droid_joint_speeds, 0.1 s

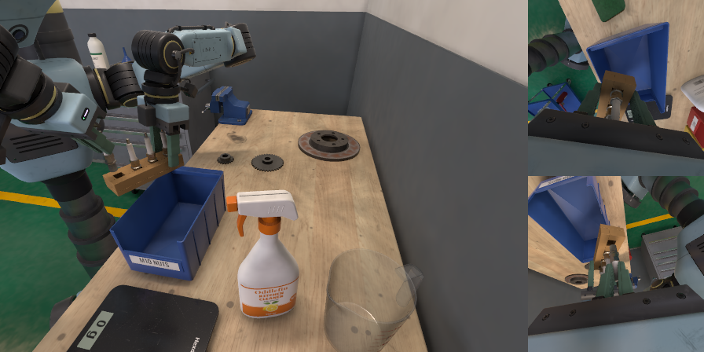R joints 129 -2 -118 71 -8 75 96, 366 125 267, -41 40 -82, -71 -71 1, 9. L joints 127 64 -107 127 115 -84 -12, 333 232 195, 5 -17 -98, 96 27 0, 49. Torso joints 274. Camera 866 133 489, -68 46 -57, 56 83 0

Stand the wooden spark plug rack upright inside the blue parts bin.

[-0.02, -0.01, 0.00, 0.02, -0.01, -0.03, 0.00, 1.00, 0.00, 0.00, 0.00, 0.00, 0.00, 0.00, 0.00, 0.64, 0.000]
